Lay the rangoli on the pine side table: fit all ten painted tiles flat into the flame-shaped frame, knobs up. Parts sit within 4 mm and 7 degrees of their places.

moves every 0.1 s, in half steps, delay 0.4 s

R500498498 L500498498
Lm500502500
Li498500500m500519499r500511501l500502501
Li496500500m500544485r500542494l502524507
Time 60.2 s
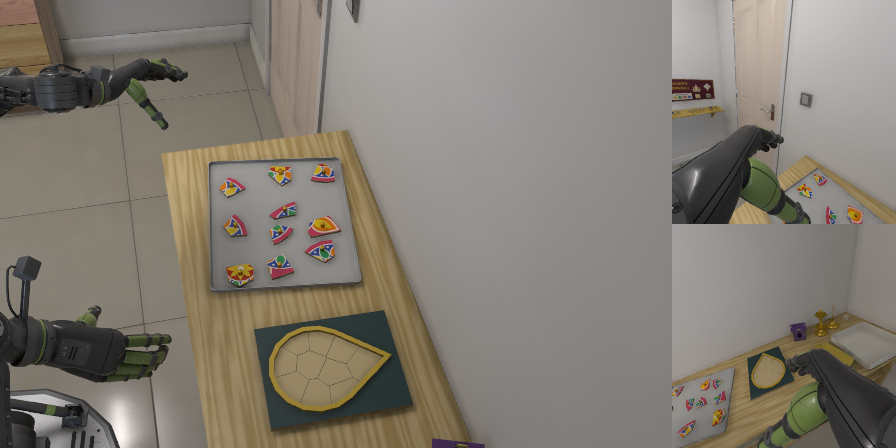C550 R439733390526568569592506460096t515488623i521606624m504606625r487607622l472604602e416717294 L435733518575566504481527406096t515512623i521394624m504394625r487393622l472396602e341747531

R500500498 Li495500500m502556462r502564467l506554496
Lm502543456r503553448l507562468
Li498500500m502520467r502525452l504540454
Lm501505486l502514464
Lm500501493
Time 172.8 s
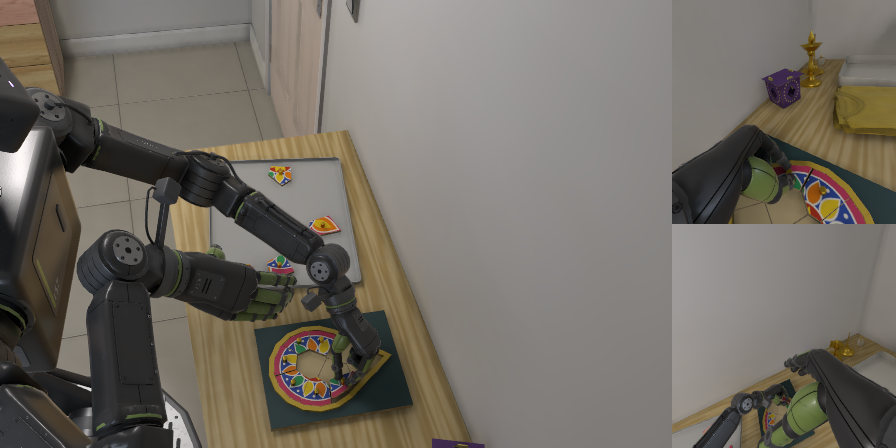C550 R484703398527568568590506458096t515488623i521606624m504606625r487607622l472604602e458688304 L525804409478589459412500547000t515465624i516444625m507456564r490458557l478458552e452750483

L502500500502506504500
L506504497505510508500
L504506498505508506500
L500506500
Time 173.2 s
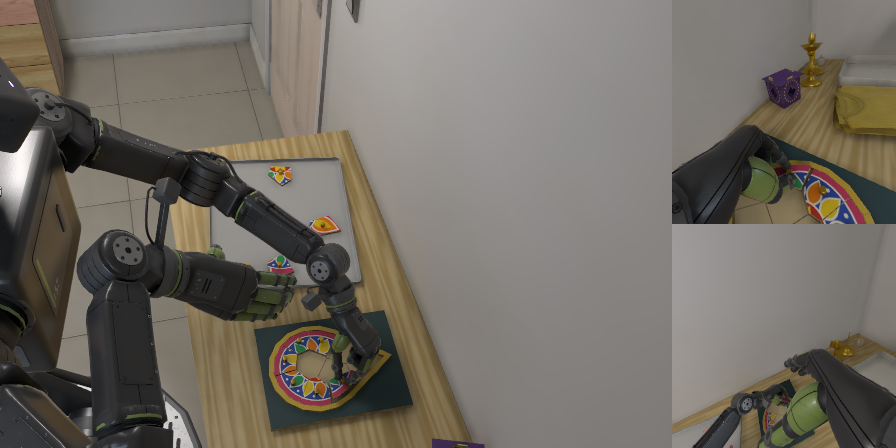C550 R484703398527568568590506458096t515488623i521606624m504606625r487607622l472604602e458688304 L525804409478589459412500547000t516465624i516444625m507456564r490458557l478458552e452750483

L498506502
L496506502
L496504498
L497502494
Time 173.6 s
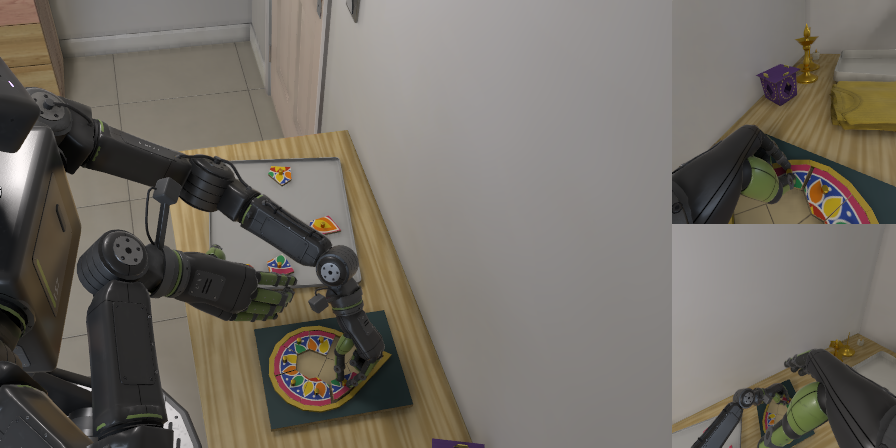C550 R484703398527568568590506458096t515488623i521606624m504606625r487607622l472604602e458688304 L526805409473589463415496552000t516465624i516444625m507456564r490458557l478458552e455748479

L497502494
L498500496
L498500498
hold
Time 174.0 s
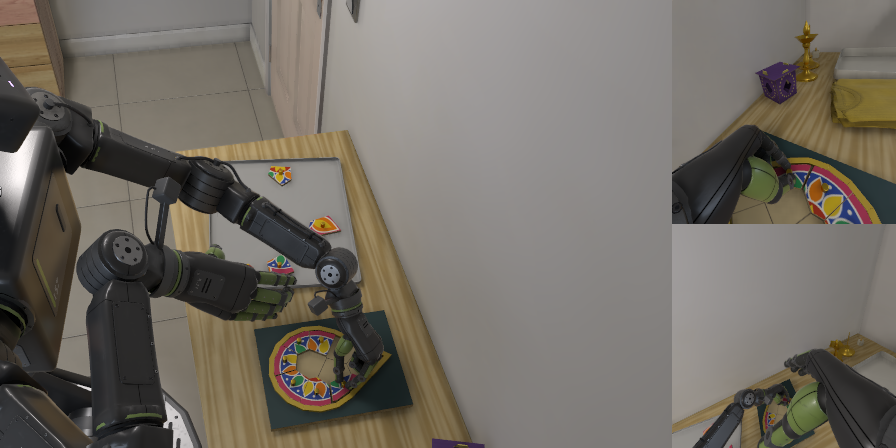C550 R484703398527568568590506458096t515488623i521606624m504606625r487607622l472604602e458688304 L525807409473589463415496552000t516465624i516444625m507456564r490458557l478458552e454749478

hold
hold
L496498500t500495499i501504499
Lt500498500i500501500
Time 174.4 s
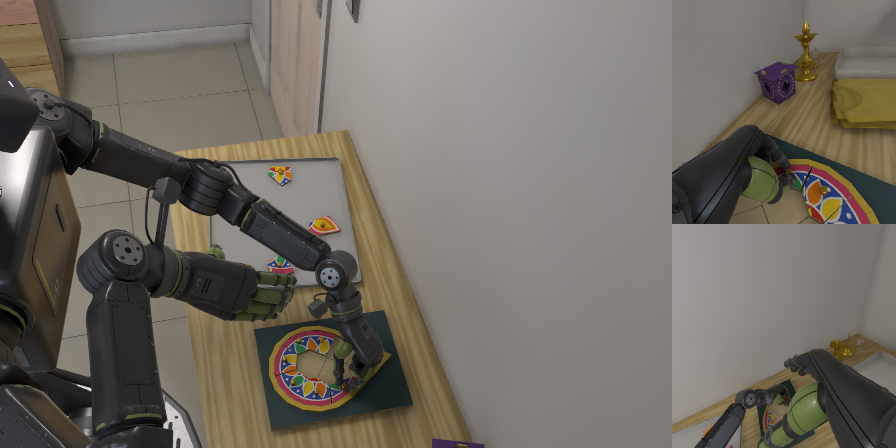C550 R484703398527568568590506458096t515488623i521606624m504606625r487607622l472604602e458688304 L525807408473589463415496552000t516465624i516444625m507456564r490458557l478458552e454749477

Lt500501500i500499500
Lt500502500i499498500
Li500499500
hold
L498496500t500505500i499494500m500500501
L498488500t500506500i499490500m500500502r500502503l500502504
L498478502t500506500m500501507r501503504l500501503
L497466506500502500500r500502506l501502505
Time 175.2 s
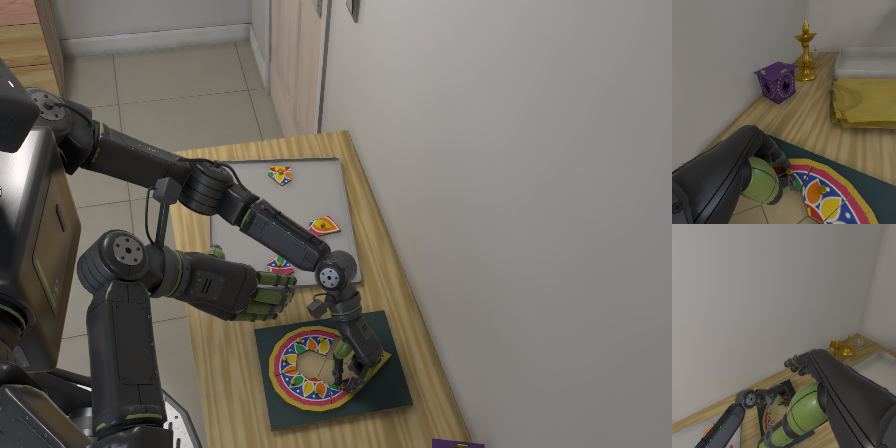C550 R484703398527568568590506458096t515488623i521606624m504606625r487607622l472604602e458688304 L525807408473589463415496552003t515467624i516442625m507456564r490458557l478458552e454749477

L493460513500504500500m499500504r500500505l501501504
L489458529500510500500m499499503l501501504e502482534
L483462548498516500500m499500502r500500502l500500502e497484545
L475474571498520498500m500500502r500500502l500500501e486492554
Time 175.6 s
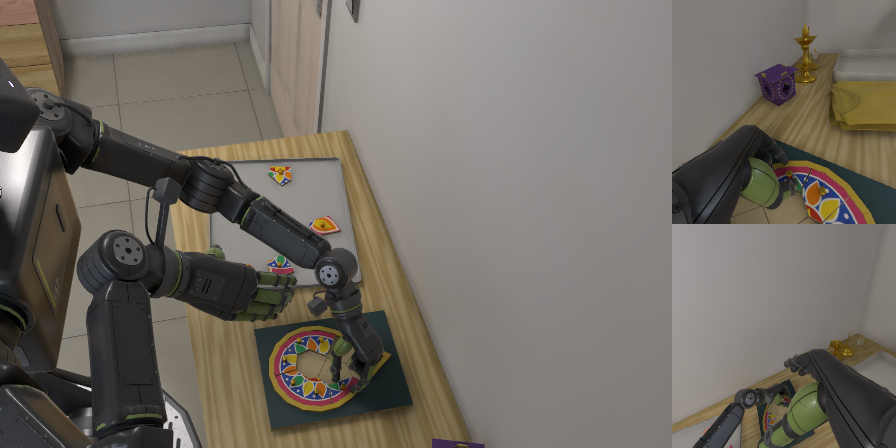C550 R484703398527568568590506458096t515488623i521606624m504606625r487607622l472604602e458688304 L525805408473589463415496552012t515473624i515433625m507457568r490460560l478460555e455749478

L467486586500522498500m500500502
L464494596500522500500
L462496598498522500500
L462498600498522500500
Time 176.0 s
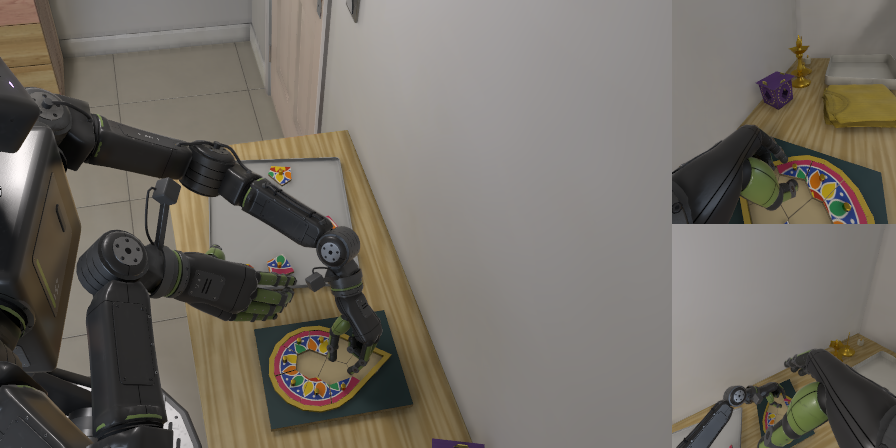C550 R484703398527568568590506458096t515488623i521606624m504606625r487607622l472604602e458688304 L522797415470589465420496559014t515474624i515432625m506457572r490460565l478461559e455746486

L462498600498522500500
L462502600498522500500
L462504600500522500500
L462506598500522498500e482486536
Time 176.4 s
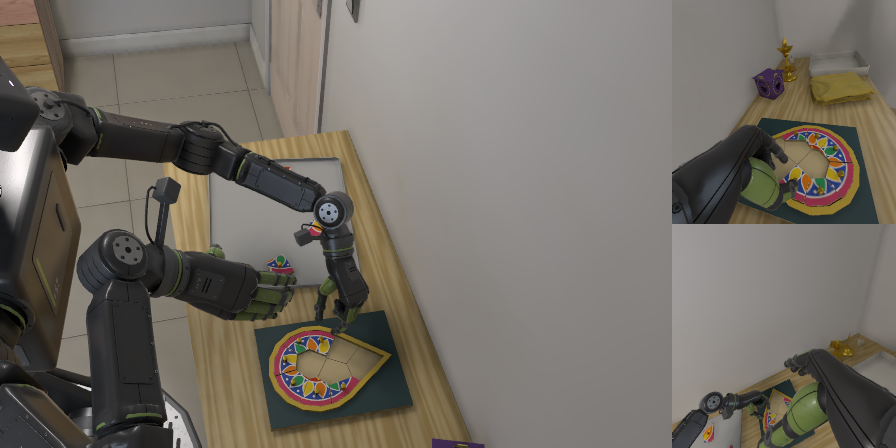C550 R484703398527568568590506458096t515488623i521606624m504606625r487607622l472604602e458688304 L515796437466589470430498572014t515474624i515432625m506457574r490460566l478461559e448746499

L462510596500522498500
L467514588500520500500
L472514575498520500500
L476514559498516500500
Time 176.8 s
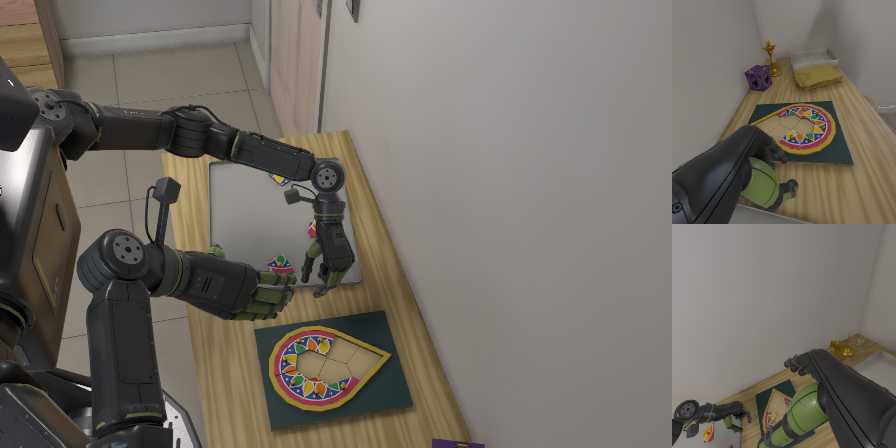C550 R484703399527568568590506458096t515488623i521606624m504606625r487607622l472604602e458688304 L507797459462589475443499582014t515474624i515432625m506457574r490460566l478461559e442745509

L482512544500512500500
L487508528502508500500
L493504513
L496502504
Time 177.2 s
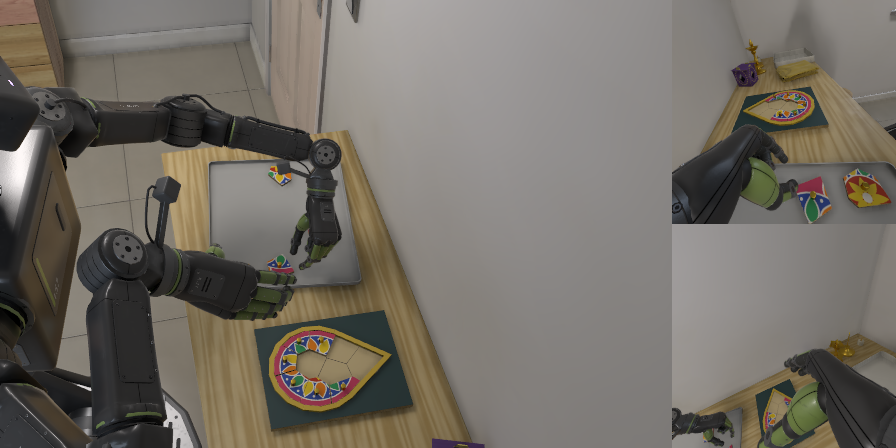C550 R484703399527568568590506458096t515488623i521606624m504606625r487607622l472604602e458688304 L500800477460589480456501590014t515474624i515432625m506457574r490460566l478461559e439743514

hold
L498498498500502500500
hold
L498496500500500500500
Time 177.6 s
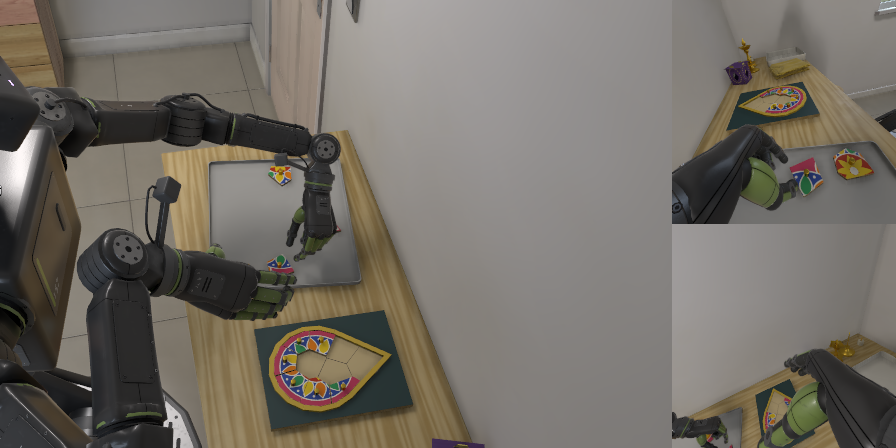C550 R484703399527568568590506458096t515488623i521606624m504606625r487607622l472604602e458688304 L498802483459589482460500592014t515474624i515432625m506457574r490460566l478461559e439742514

hold
hold
L500498498
hold
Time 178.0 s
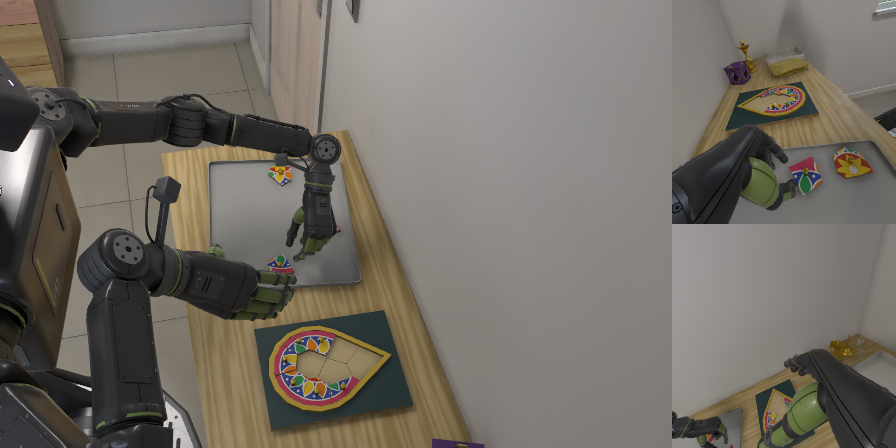C550 R484703399527568568590506458096t515488623i521606624m504606625r487607622l472604602e458688304 L498802483459589482461500592014t515474624i515432625m506457574r490460566l478461559e440742513

L498498498
hold
hold
hold
hold
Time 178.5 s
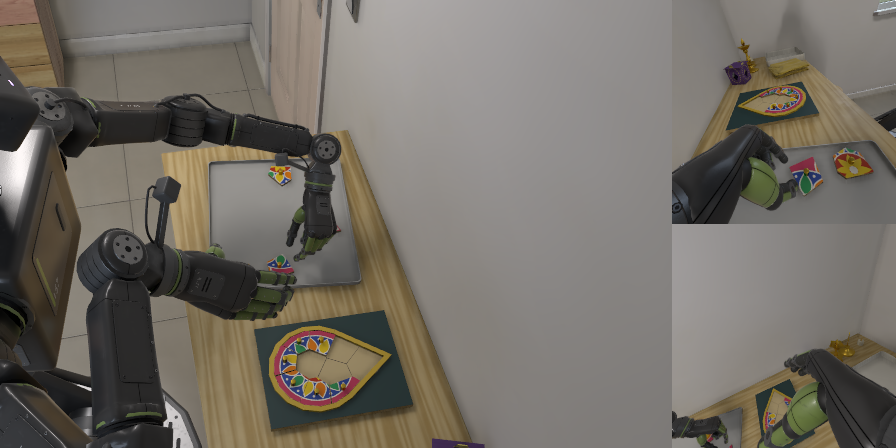C550 R484703399527568568590506458096t515488623i521606624m504606625r487607622l472604602e458688304 L499802483459589482460500592014t515474624i515432625m506457574r490460566l478461559e440742513

L498498498
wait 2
L487506491t500496500i500504500
L476516486t500497499i500503499r500500499
L470524487t500497500i500504500r501500500
L472528487t500498500r500500499
L479524490t500495499i500505499m500500497r500500498l501500498
L487516493t499497500i500504500m500500501r499500500l501500500
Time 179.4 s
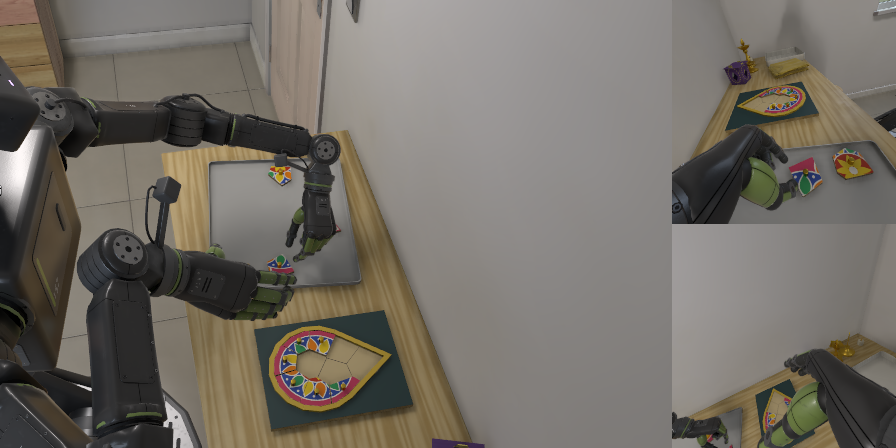C550 R484703399527568568590506458096t515488623i521606624m504606625r487607622l472604602e458688304 L498803482459589482460500592013t515473624i515433625m506457574r490460566l478461559e439743514

L494506497t499497500i500504500m500500501r500500501
Lt500499501i500502501
Lt500498501i500504501l500500501
Lt500497500i500504500
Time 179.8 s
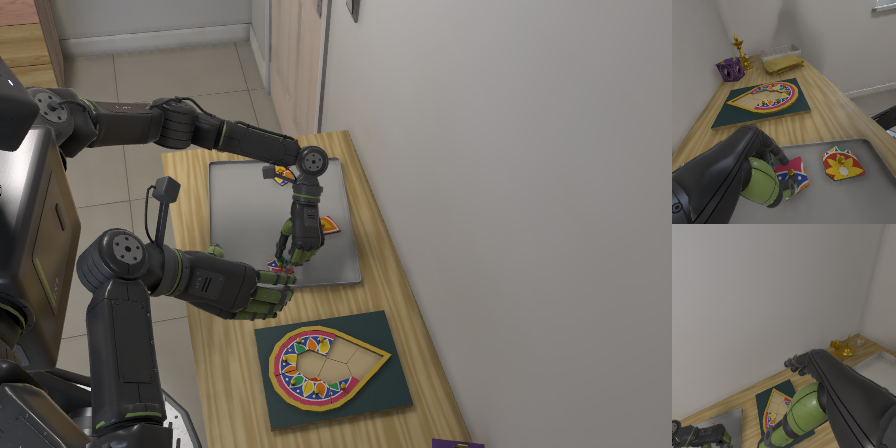C550 R484703399527568568590506458096t515488623i521606624m504606625r487607622l472604602e458688304 L492809480459589482460500592007t515469624i515437625m506457573r490460565l479461559e434746515

Lt500495500i501506500
Lt500495500i501507500
L498496500t501497499i501505498
L498496500t501493497i501508496m500500497r500500497l500500498
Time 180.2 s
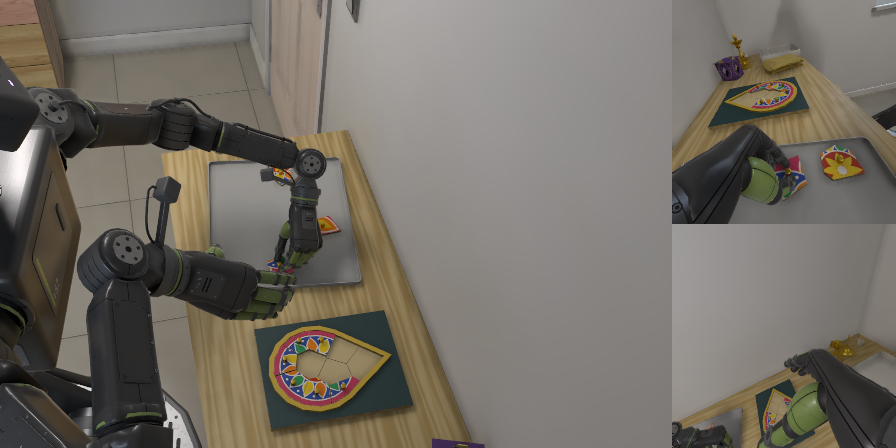C550 R484703399527568568590506458096t515488623i521606624m504606625r487607622l472604602e458688304 L492810479459589482460500592003t515466624i516441626m506457574r490460566l479461559e433747515

L498494500l501500497
L498490498t501490497i501509498m500500497r500500497
L500484498m500500497r500500497l501500497
L500480500m500500497r500500497
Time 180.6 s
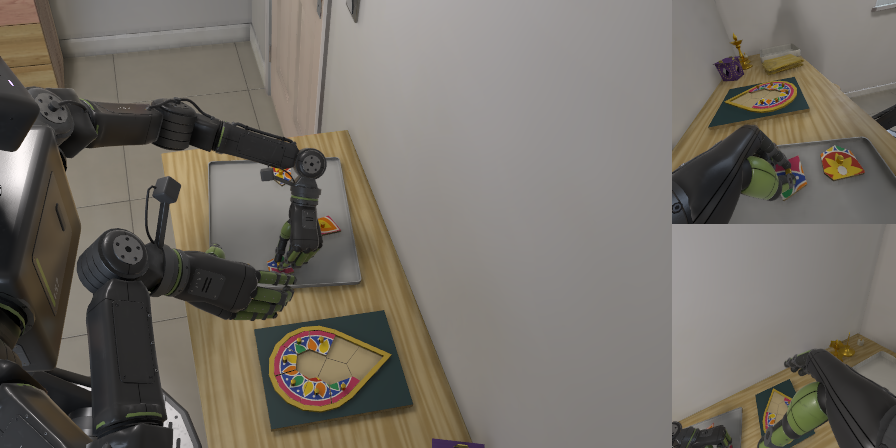C550 R484703399527568568590506458096t515488623i521606624m504606625r487607622l472604602e458688304 L492810479459589482460500592000t515465625i516444626m506457574r490460566l479461560e433747516

L498476500
L498474498m500500497r500500497l500500498
L498482498e501488508
hold
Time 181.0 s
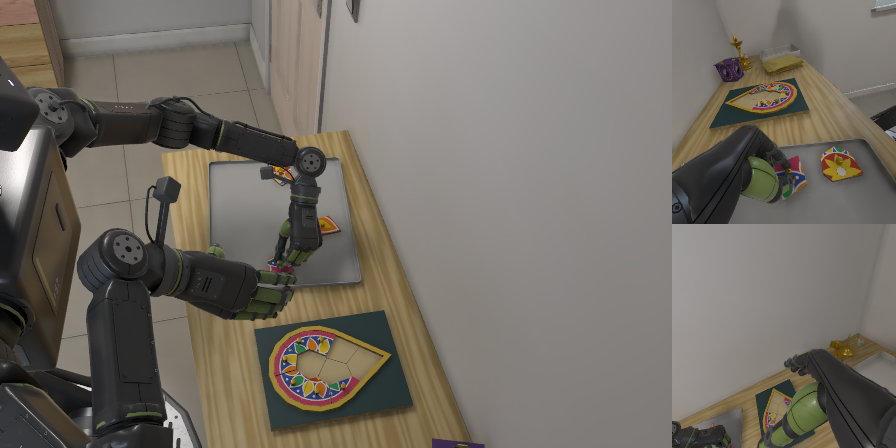C550 R484703399527568568590506458096t515488623i521606624m504606625r487607622l472604602e458688304 L492808479459589482460500592000t515464624i516444626m506457571r490460563l479461557e433746516

Lm500499498r500499499l500499499
hold
hold
L500492498500496500500m500500499r499499499l500499499
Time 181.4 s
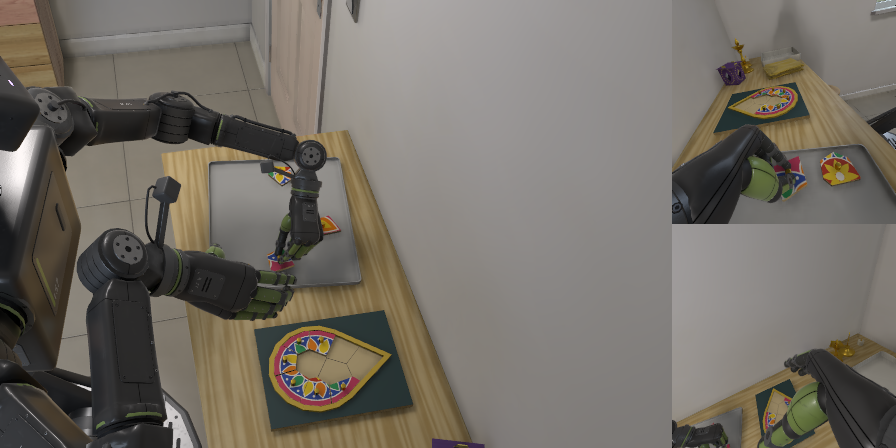C550 R484703399527568568590506458096t515488623i521606624m504606625r487607622l472604602e458688304 L491804479459589482460500592000t515464624i516444626m506456567r490460559l479461554e433744518

L502486496500490500500
L505476491500480500500
L507472485500472500500
L510470481500466500500
L514470476500462500500
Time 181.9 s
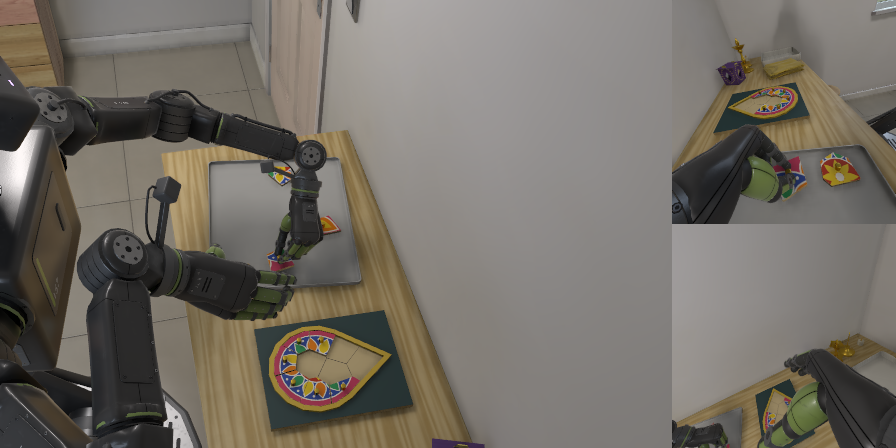C550 R484703399527568568590506458096t515488623i521606624m504606625r487607622l472604602e458688304 L492803479459589481459500591000t515464624i516444626m506455565r490459558l479460553e432744519

L517474472500462500500
L517482470500462500500
L517490470500462498500
L515496470500464498500
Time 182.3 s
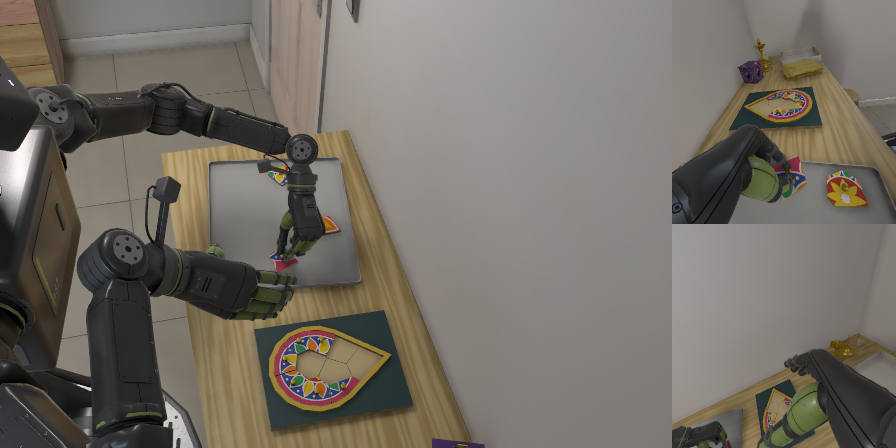C550 R484703399527568568590506458096t515488623i521606624m504606625r487607622l472604602e458688304 L494798476463589474442500582000t515464624i516444626m506456565r490459558l478459552e427743523

L515498470500464500500
L515498470500462500500
L515498468500462500500
L515498470500462500500
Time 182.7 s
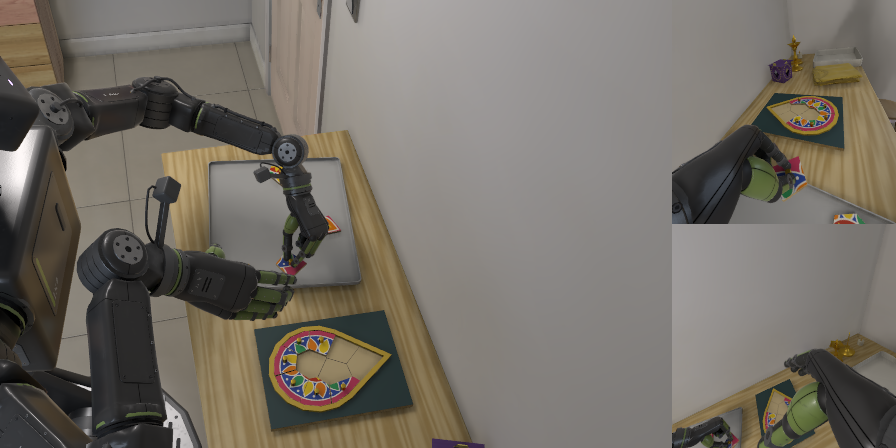C550 R484703399527568568590506458096t515488623i521606624m504606625r487607622l472604602e458688304 L498795470472589465422500562000t515464624i516444626m506456565r490459558l478459552e423742526

L517498468500462500500
L517498468500462500500
L515498468500462500500
L515498468500462500500
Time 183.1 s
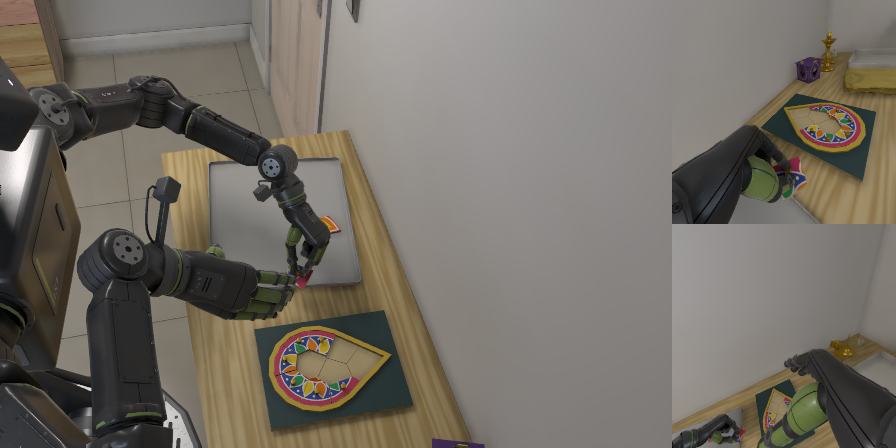C550 R484703399527568568590506458096t515488623i521606624m504606625r487607622l472604602e458688304 L501795464481589459409500541000t515464624i516444626m506456565r490459558l478459552e421743527

L517498470500462500500
L517498470500462500500e511534467
L517498468500462498500
L517498468500462498500
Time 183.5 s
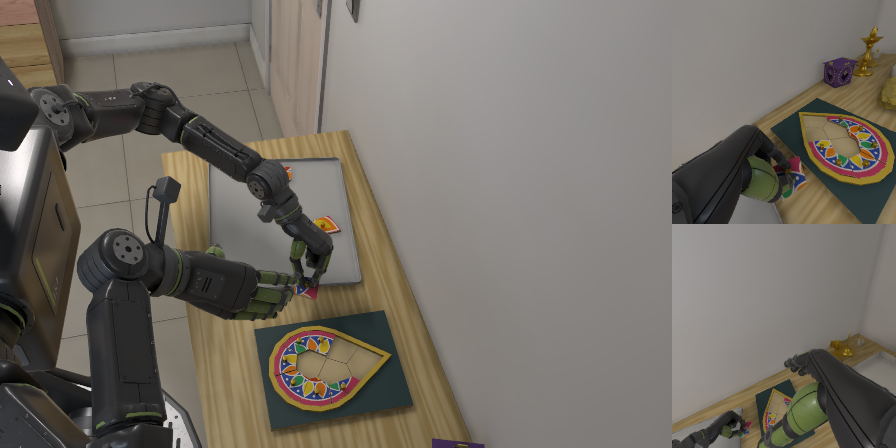C550 R484703399527568568590506458096t515488623i521606624m504606625r487607622l472604602e458688304 L506795456494589455401499511000t515464624i516444626m506456565r490459558l478459552e422746524

L515498468500462500500
L515496468500462500500
L515498468500462500500
L517498468502462500500
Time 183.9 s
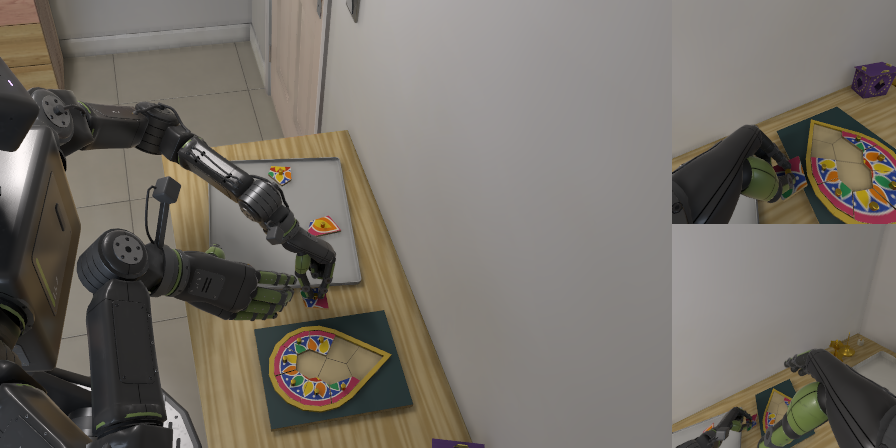C550 R484703399527568568590506458096t515488623i521606624m504606625r487607622l472604602e458688304 L510795449507589455401499483000t515464624i516444626m506456565r490459558l478459552e423754517

L517498468502462500500
L517498466500462500500t501492498r500499500
L515498466500464500500e527512433
L515498468500464498500e529506431
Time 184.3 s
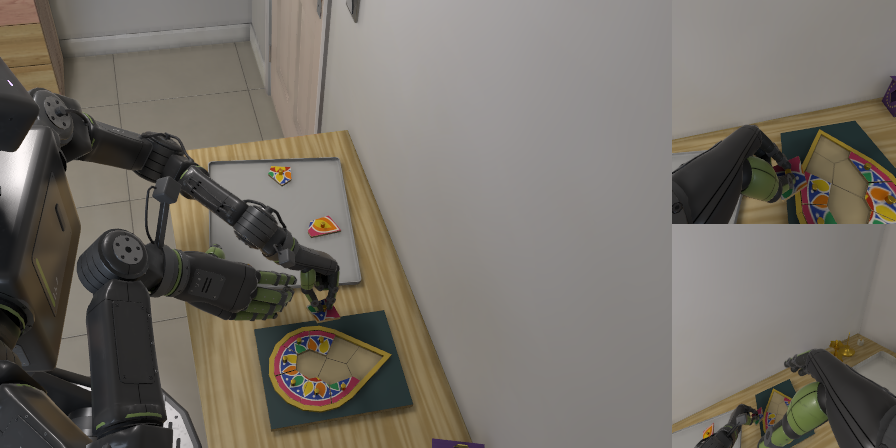C550 R484703399527568568590506458096t515488623i521606624m504606625r487607622l472604602e458688304 L515795443519589459410499456000t515464624i516444626m506456565r490459558l478459552e427762504

L515504470500464498500e525506429
L513512470500464500500
L511518475500468500500
L508522481500476500500
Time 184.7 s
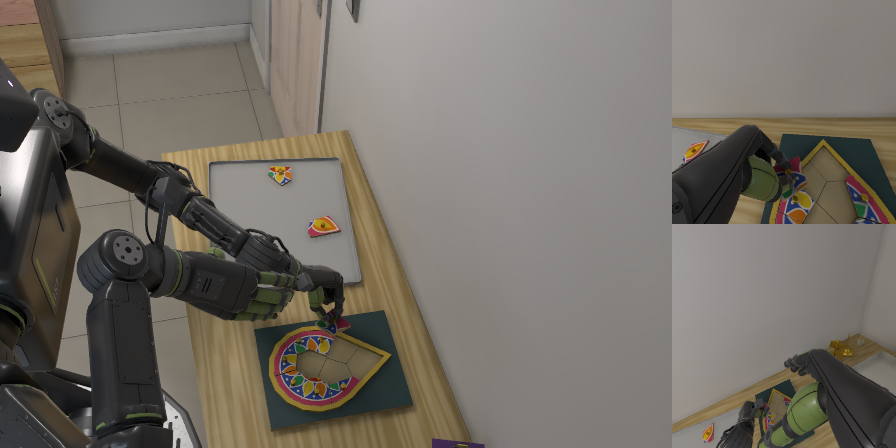C550 R484703398527568568590506458096t515488623i521606624m504606625r487607622l472604602e458688304 L519795436530589466426499432000t515465624i516445626m506456565r490458558l478459552e432767489

L505526487500482500500
L503526494500488500500
L500522498
L498514500
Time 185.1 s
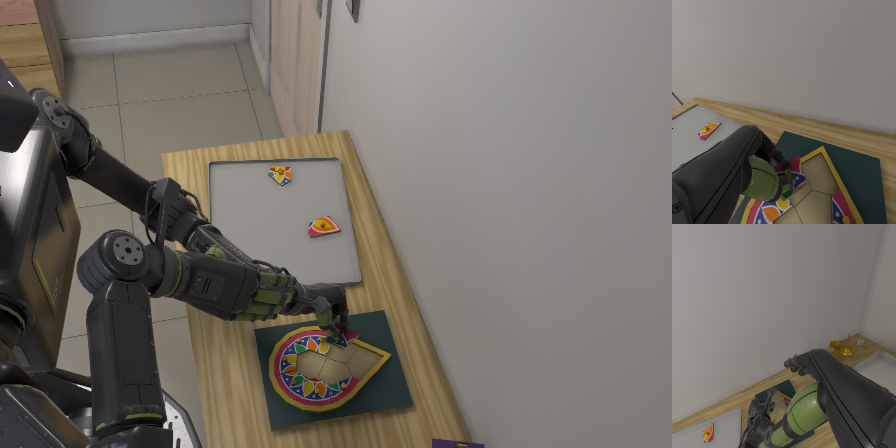C550 R484703398527568568590506458096t515488623i521606624m504606625r487607622l472604602e458688304 L523797430538589475446499416000t515465625i516445626m506456565r490458558l478459552e437768474

L498506500500500500500
hold
hold
hold
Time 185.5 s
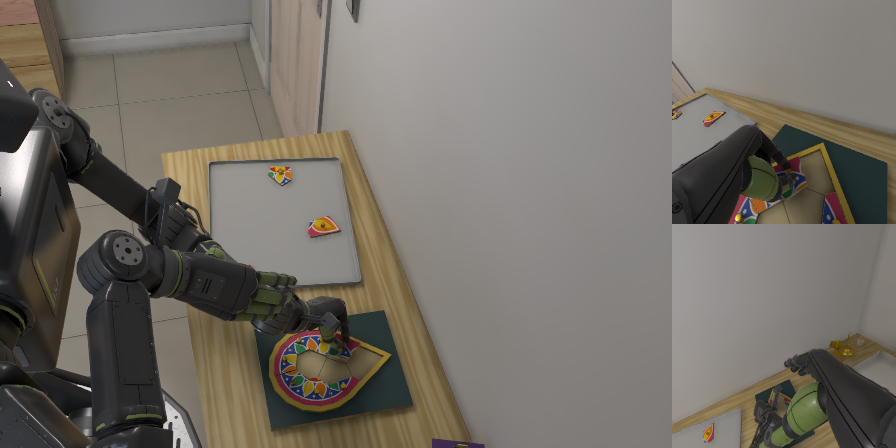C550 R484703398527568568590506458096t515488623i521606624m504606625r487607622l472604602e458688304 L524803428540589479455499411000t515465625i516445626m506456565r490458558l478459552e437768468

hold
hold
L498496504
hold
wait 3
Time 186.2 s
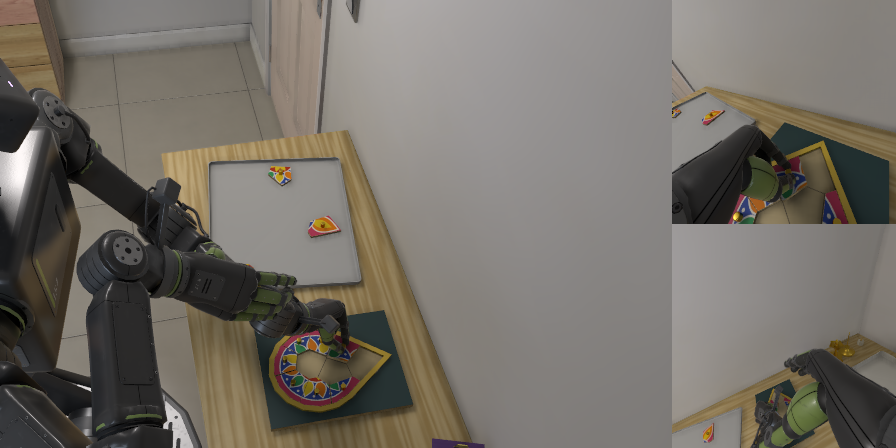C550 R484703398527568568590506458096t515488623i521606624m504606625r487607622l472604602e458688304 L524804427540589479455499411000t515465625i516445626m506456565r490458558l478459552e437768467

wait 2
L498500504505500493500
L498504504509502489500
L498504502507502493500
L498504502
L498504500
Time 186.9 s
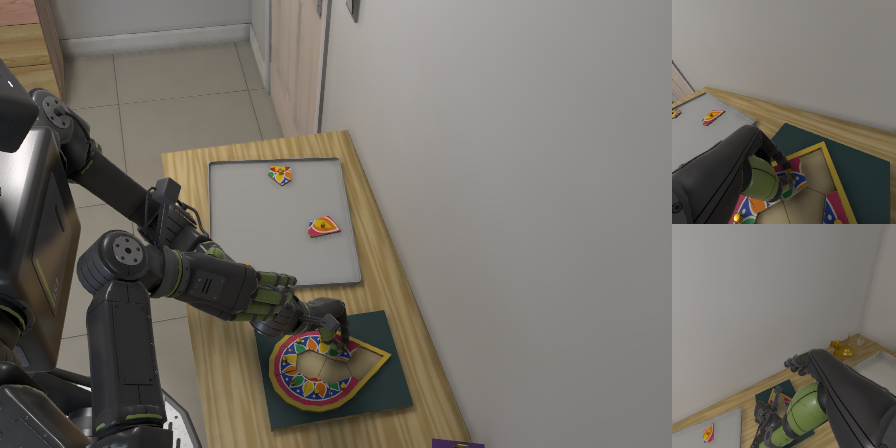C550 R484703398527568568590506458096t515488623i521606624m504606625r487607622l472604602e458688304 L524804428541589479455500411000t515465625i516445626m506456565r490458558l478459552e437768468

L498504500
L498504500
L498504502
L496504504
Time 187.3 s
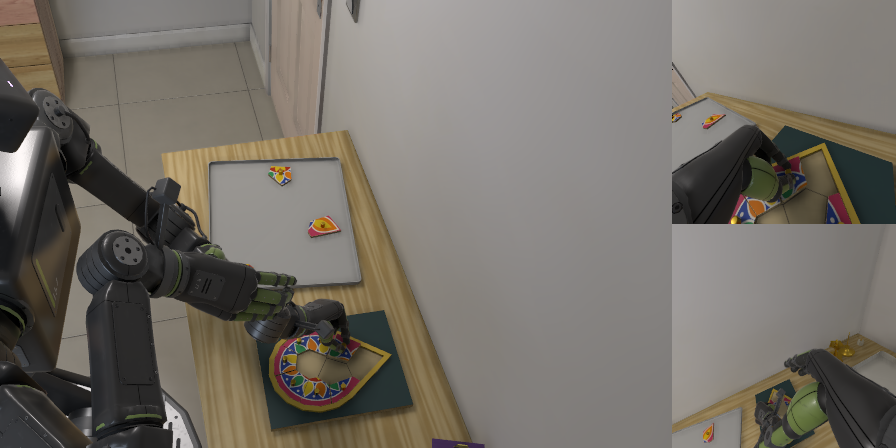C550 R484703398527568568590506458096t515488623i521606624m504606625r487607622l472604602e458688304 L524805428544588483454506411000t515465625i516445626m506456565r490458558l478459552e436769468

L497504506
L497502506
L495500507
hold
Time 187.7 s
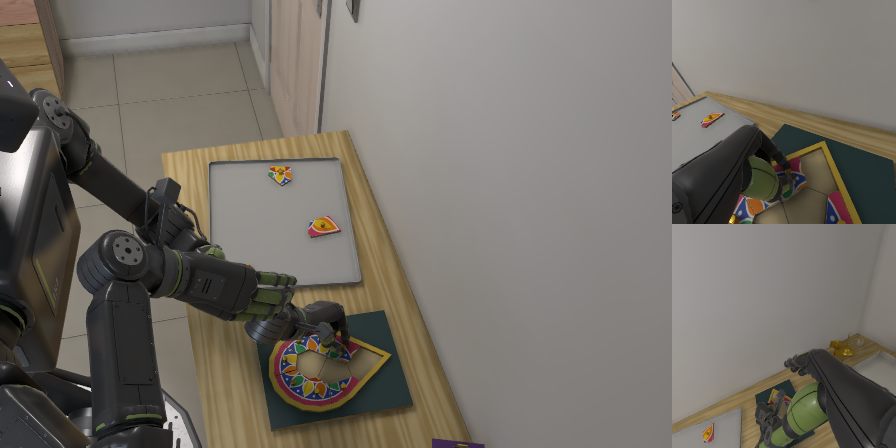C550 R484703398527568568590506458096t515488623i521606624m504606625r487607622l472604602e458688304 L524806428544588483454506411000t515465625i516445626m506456565r490458558l478459552e436769468

L498500504
hold
hold
Lt500496499i501505498
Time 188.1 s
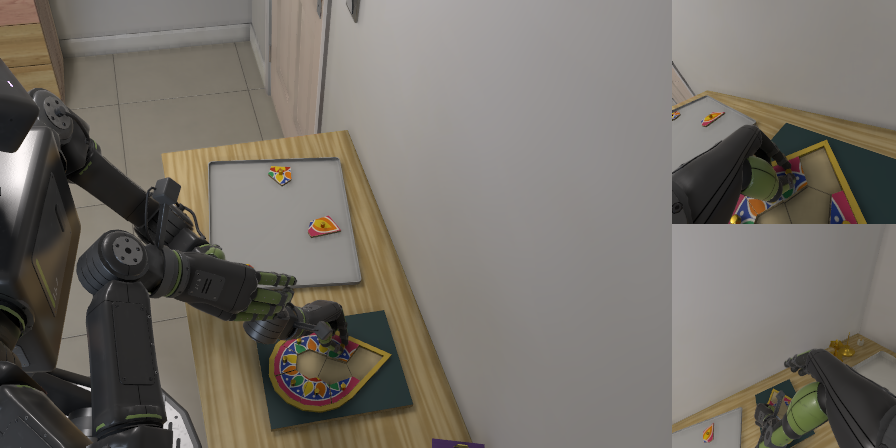C550 R484703398527568568590506458096t515488623i521606624m504606625r487607622l472604602e458688304 L523807429544588483454505411000t515465625i516445626m506456565r490458558l478459552e435769468

Lt499500500i500499500
Lt500502500i500498500
Lt500504500i499496500
L498500502t500505500i499495500
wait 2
Lt499504500i500499500
L498494500t499510500i500492500m500500502r500500502l500501502
